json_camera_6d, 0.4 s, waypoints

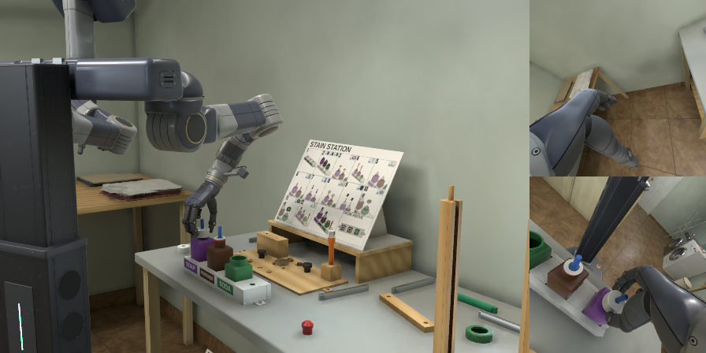R -182 156 1692, 0 99 16, -75 11 -65, 39, tips 15 19 124, 24 73 125, 7 74 125, -10 40 66, -22 39 60. L -577 -92 1957, 0 99 17, -45 15 -88, 96, tips 15 12 123, 21 -106 124, 4 -106 125, -13 -107 122, -28 -104 102. Base. Camera 564, 0 -99 -17
{"right": {"position": [-0.182, 0.156, 1.692], "rotation": [0.659, 0.121, -0.742, -0.752, 0.110, -0.650], "gripper": 0.039, "thumb": [0.015, 0.019, 0.124], "index": [0.024, 0.073, 0.125], "middle": [0.007, 0.074, 0.125], "ring": [-0.010, 0.040, 0.066], "little": [-0.022, 0.039, 0.060]}, "left": {"position": [-0.577, -0.092, 1.957], "rotation": [0.894, 0.072, -0.442, -0.448, 0.149, -0.881], "gripper": 0.096, "thumb": [0.015, 0.012, 0.123], "index": [0.021, -0.106, 0.124], "middle": [0.004, -0.106, 0.125], "ring": [-0.013, -0.107, 0.122], "little": [-0.028, -0.104, 0.102]}, "base": [0.000, 0.000, 0.000]}

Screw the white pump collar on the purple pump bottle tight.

{"right": {"position": [-0.182, 0.156, 1.692], "rotation": [0.659, 0.121, -0.742, -0.752, 0.110, -0.650], "gripper": 0.021, "thumb": [0.015, 0.023, 0.125], "index": [0.024, 0.071, 0.125], "middle": [0.007, 0.070, 0.125], "ring": [-0.010, 0.040, 0.066], "little": [-0.022, 0.039, 0.060]}, "left": {"position": [-0.577, -0.093, 1.956], "rotation": [0.894, 0.073, -0.442, -0.448, 0.150, -0.881], "gripper": 0.096, "thumb": [0.015, 0.012, 0.123], "index": [0.021, -0.106, 0.124], "middle": [0.004, -0.106, 0.125], "ring": [-0.013, -0.107, 0.122], "little": [-0.028, -0.104, 0.102]}, "base": [0.000, 0.000, 0.000]}
